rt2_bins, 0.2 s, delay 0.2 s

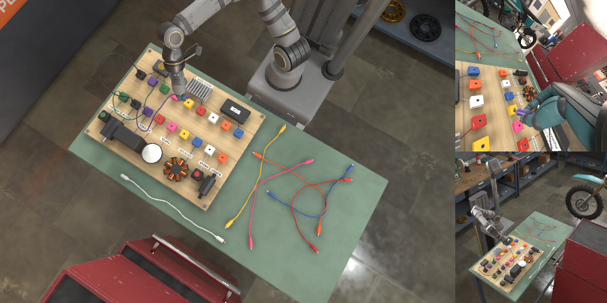R 393 -231 176, 0 2 -100, 84 54 1, 1, tips 13 30 104, 14 49 106, 6 38 53. Base. Camera 685 124 1159, -20 -12 -97, -53 85 0

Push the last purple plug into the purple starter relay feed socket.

0 122 94 128 105 112 136 255 128 128 128 128 128 128 128 128 128 128 128 128
